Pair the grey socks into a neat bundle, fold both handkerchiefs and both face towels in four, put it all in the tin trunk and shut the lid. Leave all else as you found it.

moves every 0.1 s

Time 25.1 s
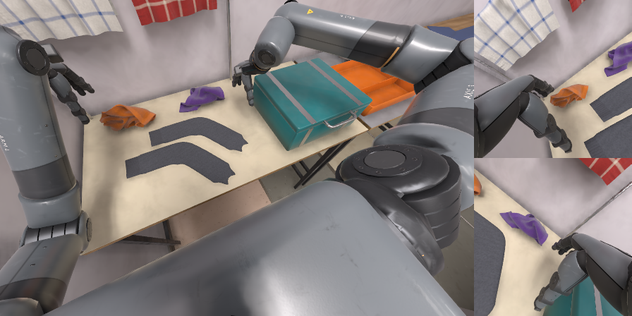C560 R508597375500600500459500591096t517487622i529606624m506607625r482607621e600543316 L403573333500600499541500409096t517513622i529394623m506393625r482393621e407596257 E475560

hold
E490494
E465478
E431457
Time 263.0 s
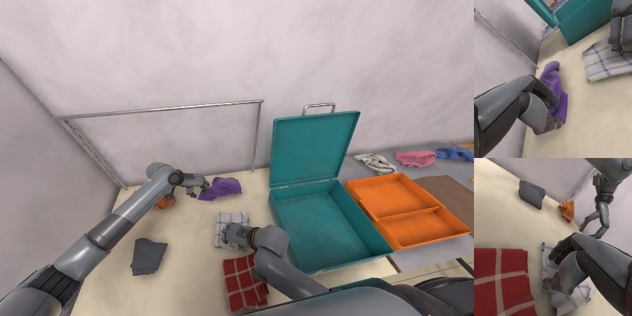C545 R498667300490599506414489549041t516518624i526575625m506575625r485575621e592616231 L458658350500600500412500452027t516475623i526431624m506431624r485431621e404606258 E490545

R499503500500496500500t502498500i500502500m500502500r500502500
R498503499500493500500
R497503499500493500500t502495500i500504500m500504500r500504500
R497503499499493500500t502497500i500502499m500502499r500502500
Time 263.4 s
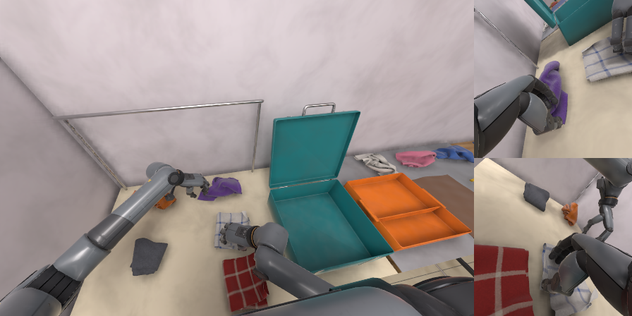C545 R497667300490599505410489543046t516516623i526578625m506578625r485577621e594615235 L458658350500600500412500452027t516475623i526431624m506431624r485431621e404606258 E490545

R497503499499494499500t502494500i500504499m500504499r500505500 L500500500
R497503499500494499500i500502500m500502500r500502500
R497503499500494500500t502492500i500505500m500505500r500505500
R498503498499494500500t501494500i500502500m500502500r500502500
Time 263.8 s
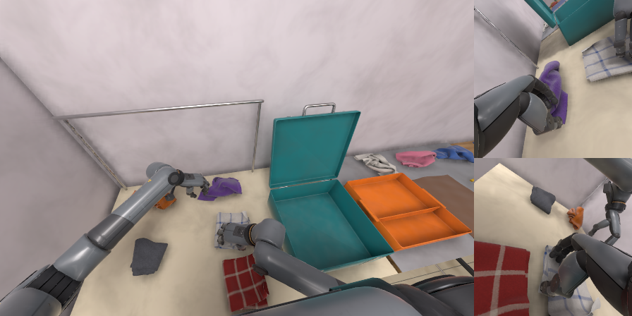C545 R496667300491600504407491534054t517511623i527581625m506582625r484581621e596615241 L458658350500600500412500452027t516475623i526431624m506431624r485431621e404606258 E490545

R498503498499494500500t501492500i500505500m500505500r500505500
R498503499499495500500t501494500i500502500m500502500r500502500
R498503499500495500500t501491500i500505500m500505500r500505500
R498503498500494500500t501494500i500502500m500502500r500502500
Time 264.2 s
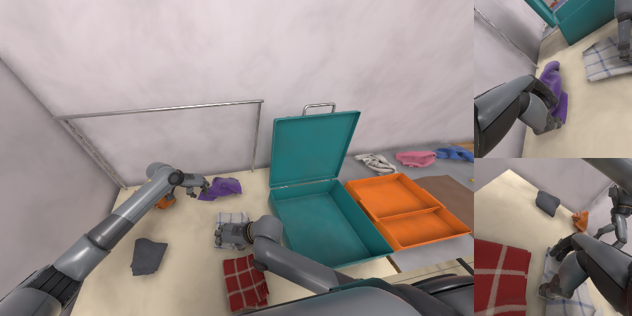C545 R494667300492600502404491527064t517506623i527586625m506586624r484586621e596615246 L458658350500600500412500452027t516475623i526431624m506431624r485431621e404606258 E490545

R498503498500494500500t501491500i500505500m500505500r500506500
R499503498500495499500t501492500
R500503499r500503500
Rt500497500
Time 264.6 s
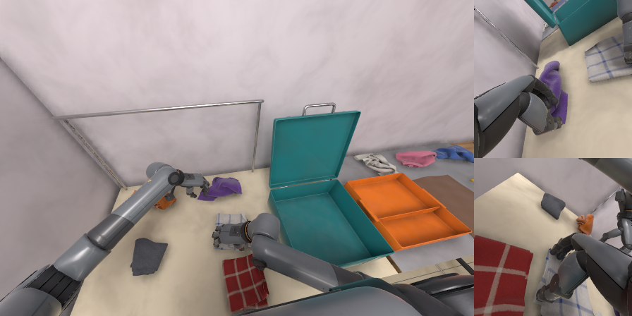C545 R493667299493600502402493520076t518498623i528590625m506590624r483591621e597614250 L458658350500600500412500452027t516475623i526431624m506431624r485431621e404606258 E490545

hold
Rt499503500i500498500m500499500r500496500
Rt499509501i500495500m500498500r501493500
Rt499513501i500494500m500497500
R500503500t500512501i500495500m500497500r500496500
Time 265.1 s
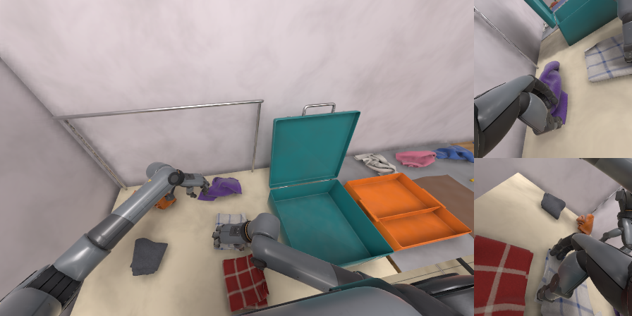C545 R494667299493600502402493520070t517501624i527586625m506589624r484585621e596614250 L458658350500600500412500452027t516475623i526431624m506431624r485431621e404606258 E490545

R500503500499500500500t500508500i500498500r500497500
R499504500499500499500t500504500m500498500r500497500
R499504499499499499500
R498503499500498499500t501501500i500502500m500501500r500502500
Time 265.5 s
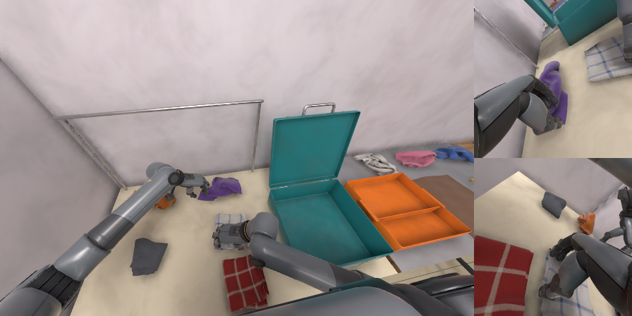C545 R493667299495600501402495520065t516504624i527584625m506587624r484582621e596615251 L458658350500600500412500452027t516475623i526431624m506431624r485431621e404606258 E490545

R497503499500497500500t501501500i500504500m500502500r500505500
R496503499500497501500t501494500i501511500m500509500r499513500
R496502499500497501500t501500500i500505500m500503500r499507500
R497502499t501496500i501507500m500507500r499508500
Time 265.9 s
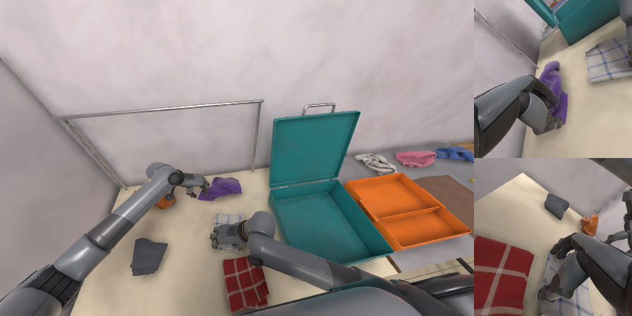C545 R492667299496600501401496516076t516499623i528592625m506592625r483592621e595615253 L458658350500600500412500452027t516475623i526431624m506431624r485431621e404606258 E490545

R498502499500498501500t501498500i500503500m500503500r500503500
R498502499t501493500i501507500m500508500r499508500
R499502500500499500500t502493500i501506500m500506500
R500502500500499500500t502493499m500505500
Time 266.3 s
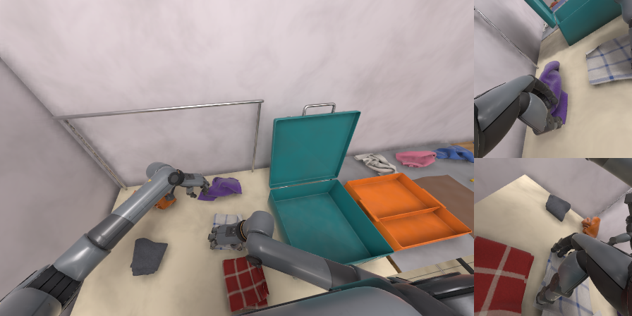C545 R491667298496600501401496514090t516493623i528599625m506599625r483599621e594615254 L458658350500600500412500452027t516475623i526431624m506431624r485431621e404606258 E490545

hold
Rr500501500
hold
Rt500501500
R500500499
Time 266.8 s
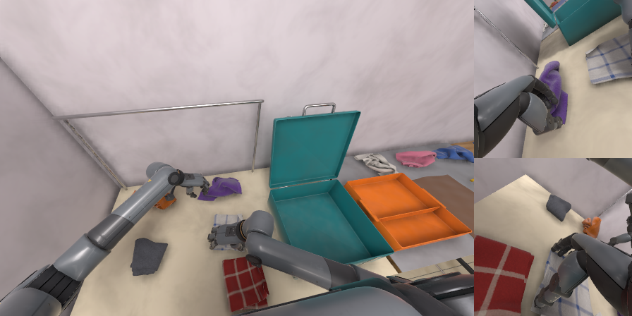C545 R491668298496600501401496513095t517490622i529601625m506601625r483601621e594615255 L458658350500600500412500452027t516475623i526431624m506431624r485431621e404606258 E490545

R500494499t500502500
R500487500t500503500
R501483500t500502501
R500483500
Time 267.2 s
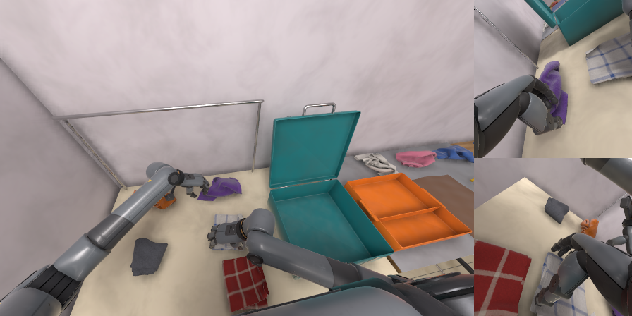C545 R491663298496600501401496513092t517492623i529601625m506601625r483601621e595615255 L458658350500600500412500452027t516475623i526431624m506431624r485431621e404606258 E490545

R500489500
hold
Rt499500500
hold
R501499501500501500500t500504500i500497500m500497500r500498500 L500501500
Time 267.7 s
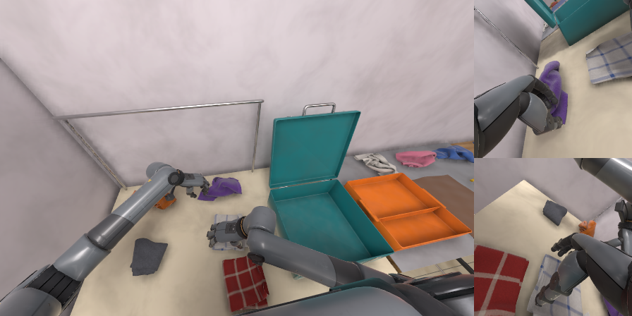C545 R491660298496600501401496513092t517493623i529601625m506601625r483601621e596614256 L458658350500600500412500452027t516475623i526431624m506431624r485431621e404606258 E490545

R507494505499505499500t500504501i500498500m500499500r500496500 L498504499500502500500
R513489510499510499500t500508502i500497501m500498500r501494500 L495508499501504499500
R516487513500513498500t500504500i500496500m500496500r500497500 L494510499501505499500
R517487513500514498500t500502499m500495500r500496500 L494510499501505499500
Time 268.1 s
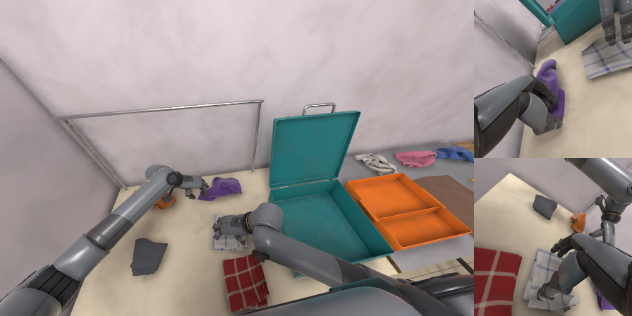C545 R497656303498600501404498528080t517500625i528595625m506597625r483596621e597614253 L457661349502600501409502458027t516475623i526431624m506431624r485431621e403606258 E490545

R517487513500513498500m500495500r500496500e501501488 L495510499500505498500
R516487514500513498500t500503500i500496500m500495500r500496500 L496509499500504498500
R515490516499514499500t500505500m500495500r500496500 L500507501
R514493519500515500500t500507500i499494500m500493500r501493500 L505504503
